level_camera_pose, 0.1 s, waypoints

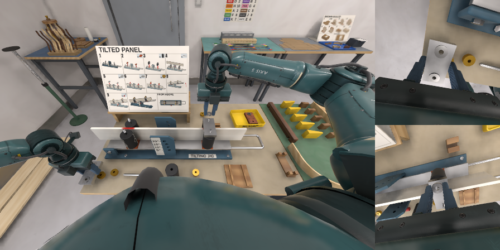R 90 351 378, 0 100 2, 100 0 -1, 22. L -391 500 191, 0 100 1, 100 0 0, 48. Base. Head -15 49. Camera 552, 0 75 66, 100 0 0
R523588345500600502600500499022 L402625298500600501600500500048 B500500500 E500500

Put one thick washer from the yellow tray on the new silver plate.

R523592342499600502600501498013 L402625298500600501600500500030 E502498
